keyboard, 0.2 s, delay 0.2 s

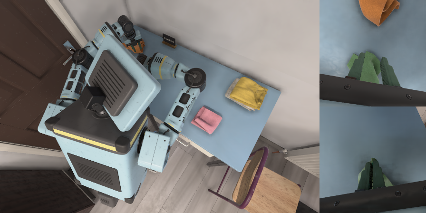R -166 852 529, 1 100 1, -100 1 -3, 4. L -238 796 776, 9 99 7, 95 -11 28, 34. Base. Camera 1746, -10 92 38, 99 10 0

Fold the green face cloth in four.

L> d5 f18 s9
